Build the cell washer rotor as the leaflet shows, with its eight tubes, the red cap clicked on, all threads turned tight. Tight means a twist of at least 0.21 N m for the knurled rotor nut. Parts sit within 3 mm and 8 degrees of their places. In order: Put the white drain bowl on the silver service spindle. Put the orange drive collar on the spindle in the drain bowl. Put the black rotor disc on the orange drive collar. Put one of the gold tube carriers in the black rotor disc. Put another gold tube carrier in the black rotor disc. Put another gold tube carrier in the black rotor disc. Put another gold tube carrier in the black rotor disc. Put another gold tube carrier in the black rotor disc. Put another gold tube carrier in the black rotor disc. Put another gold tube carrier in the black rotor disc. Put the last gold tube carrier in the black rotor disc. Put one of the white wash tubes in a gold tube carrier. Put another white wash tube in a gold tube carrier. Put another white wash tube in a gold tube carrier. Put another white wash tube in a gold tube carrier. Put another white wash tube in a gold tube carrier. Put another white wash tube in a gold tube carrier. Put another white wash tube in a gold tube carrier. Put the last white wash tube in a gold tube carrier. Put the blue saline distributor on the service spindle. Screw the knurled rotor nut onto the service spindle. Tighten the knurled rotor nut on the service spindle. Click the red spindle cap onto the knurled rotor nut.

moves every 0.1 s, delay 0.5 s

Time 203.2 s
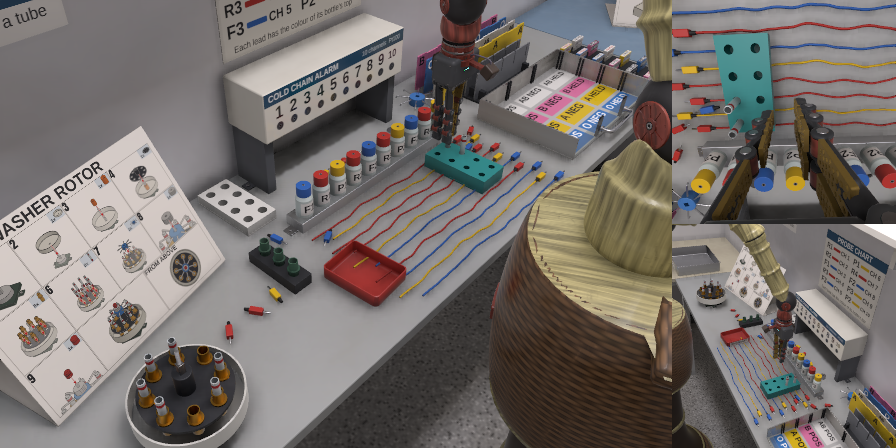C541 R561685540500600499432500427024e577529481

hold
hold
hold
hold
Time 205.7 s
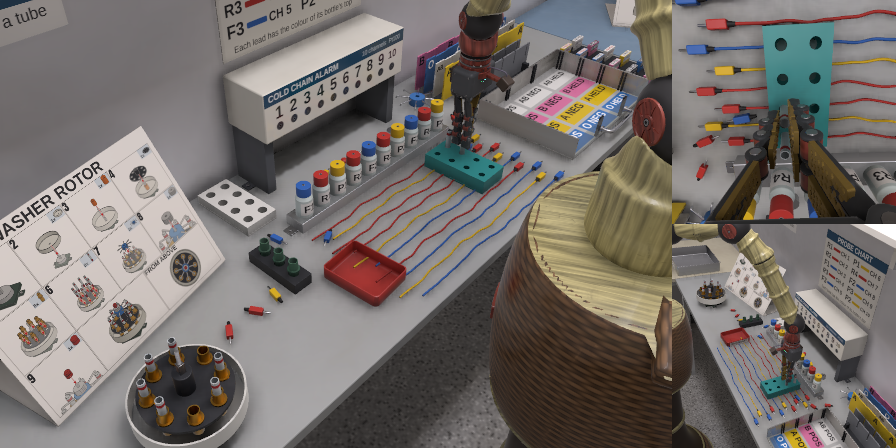C541 R571698552501600500432501427009e584543493

R487460481
R476464467
R466471456
R460478449
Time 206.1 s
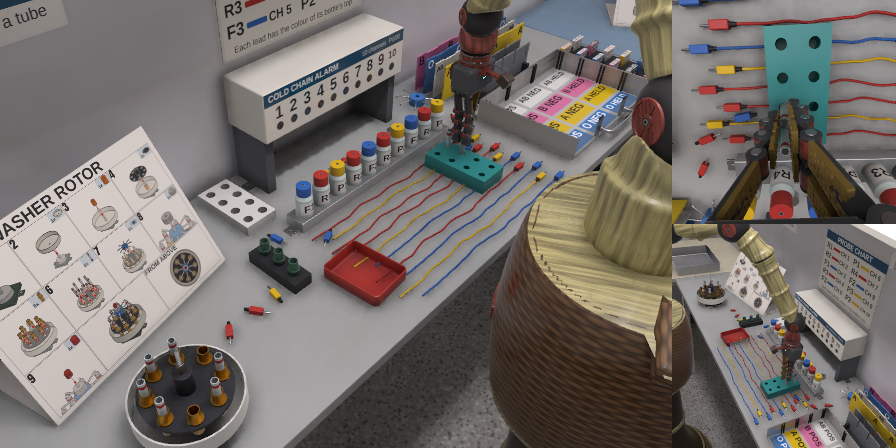C541 R571695552501600500432501427009e584542492

R458482447
R458485447
R458487447
R459490446
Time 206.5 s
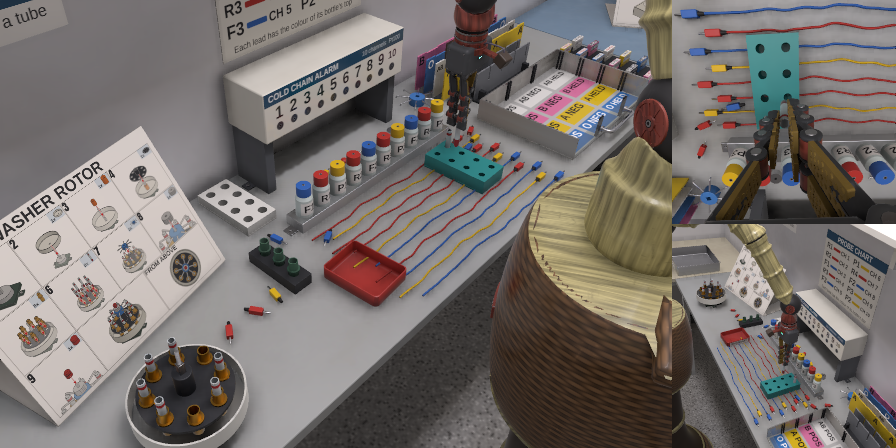C541 R564681543501600501432501427009e582529482

R458491445
R458491445
R457491446499500502500
R457493445
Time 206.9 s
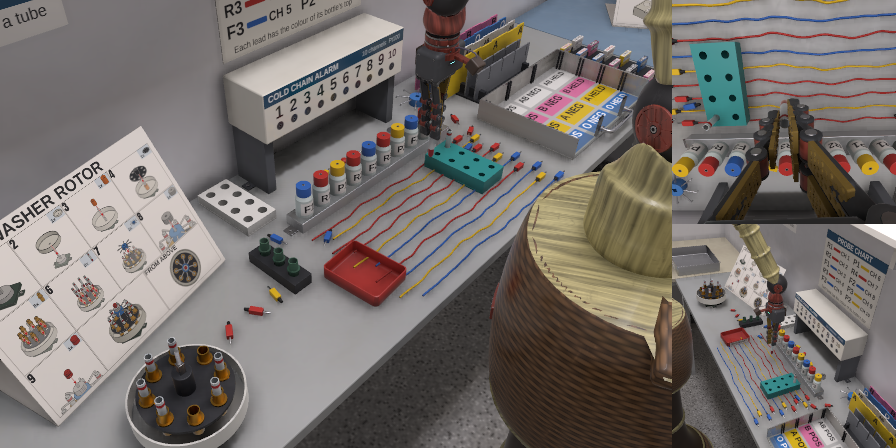C541 R547674522502600501432502427009e573519468

R457494445
R458495445
R457495446
R457495445
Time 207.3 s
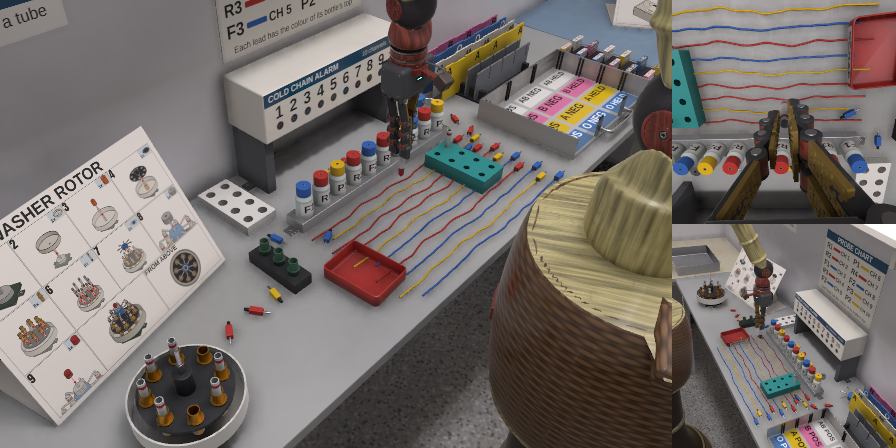C541 R529670499502600501432502427009e565514455

R457496445
R458496446
R458497446
R457498446
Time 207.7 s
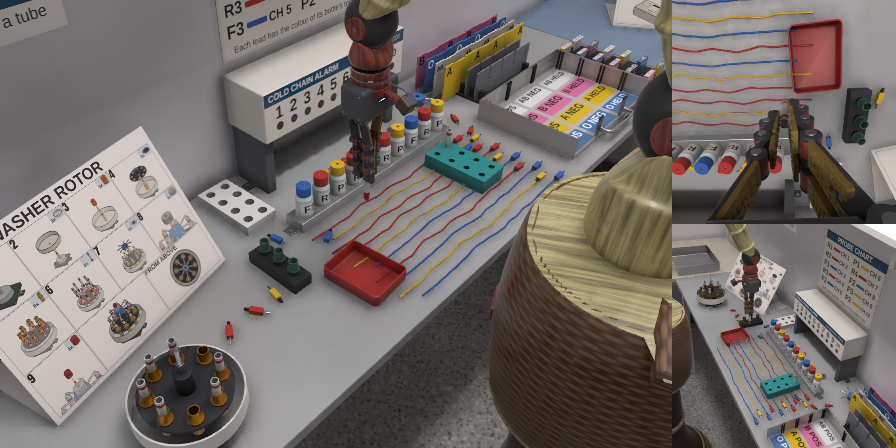C541 R512668477501600501432502427009e557511442

R457499446
R457498446498500501500
R457499446
R458500447
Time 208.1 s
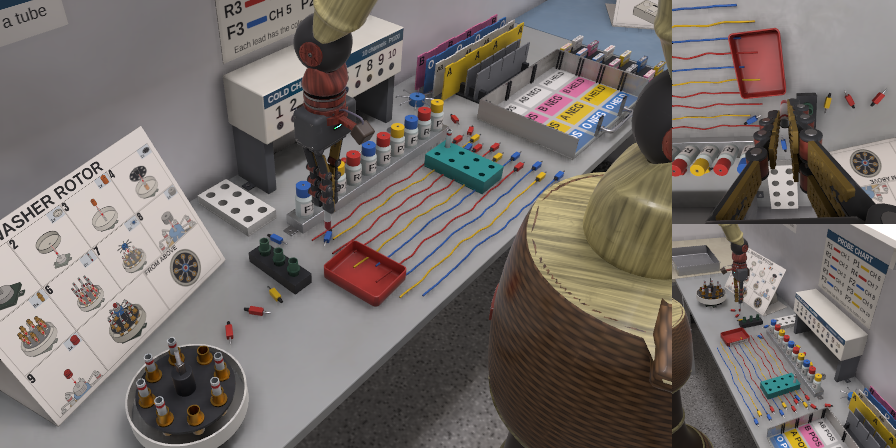C541 R494667455502600501432502427009e549511431

R458501448
R458501448
R461503451
R469504460
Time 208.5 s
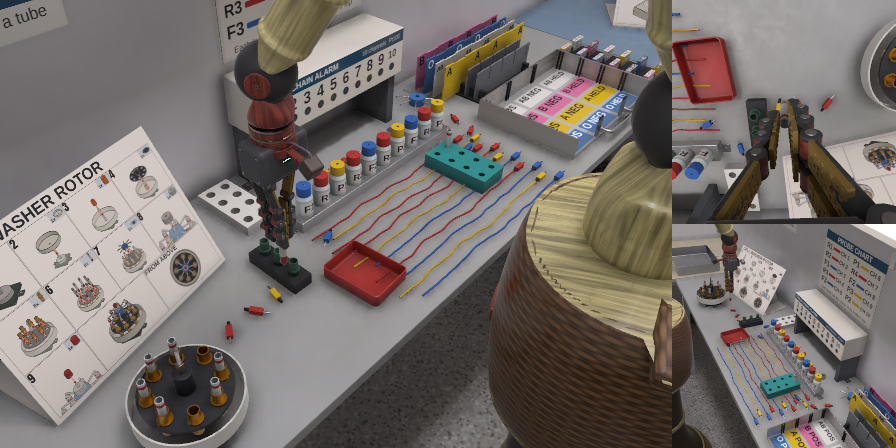C541 R476666433502600501432502427009e540514419

R477504471
R485504482
R491504489
R497504495
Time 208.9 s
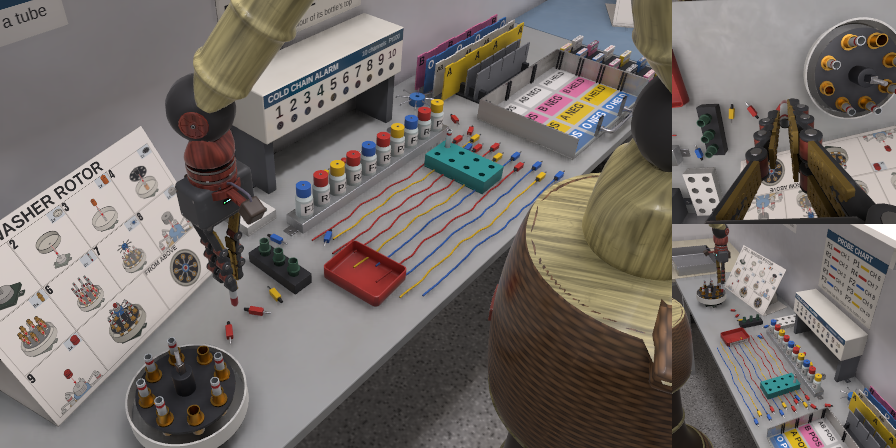C541 R459667411502600501432502427009e530519409

R500504498
hold
hold
hold
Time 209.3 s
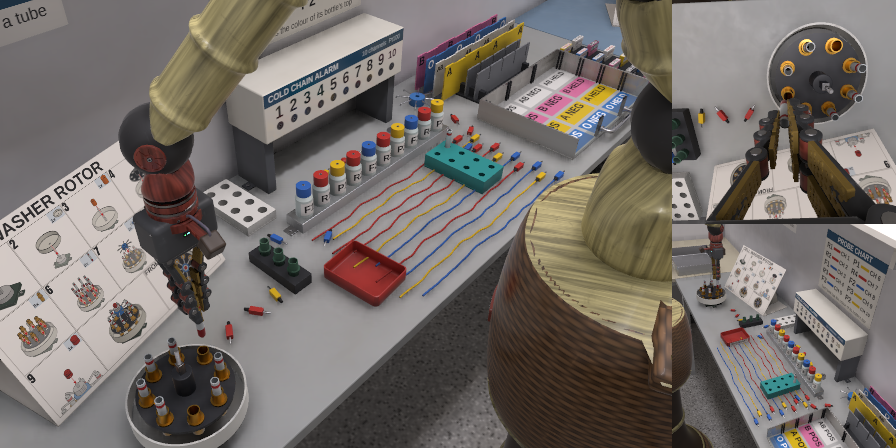C541 R449670400502600500432501427009e523525402

hold
hold
hold
R502498502
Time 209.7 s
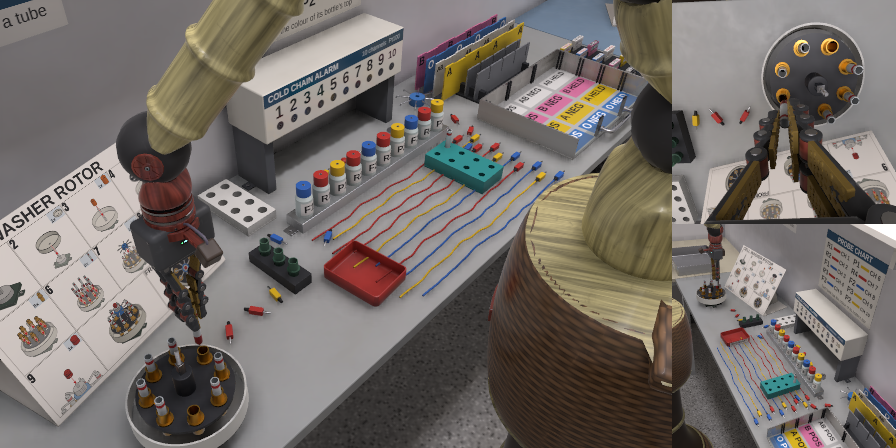C541 R449671399501600500432501427009e522526401

R502498503
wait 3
R503506499
R504513498
R504516499
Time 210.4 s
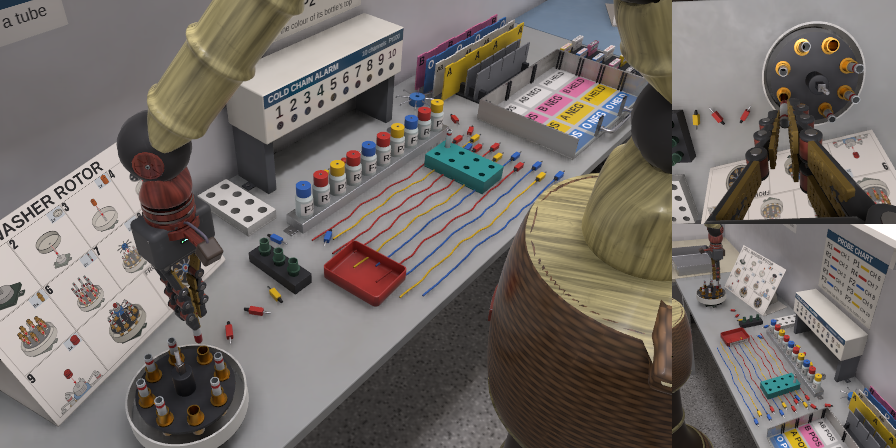C541 R449671399501600500432501427009e522526402

R502515500
R502520501
R502524501
R502522501
R501516500500500501510
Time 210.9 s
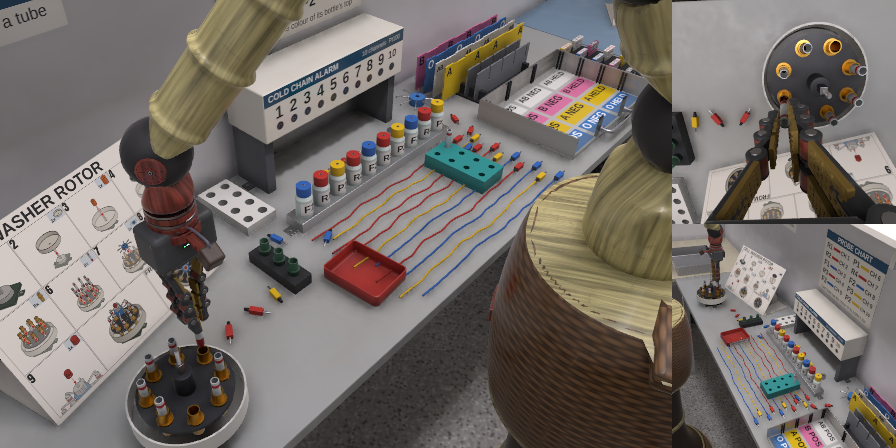C541 R449674399501600500432501427009e521528401

R501508500500500501509
hold
R502498501
hold
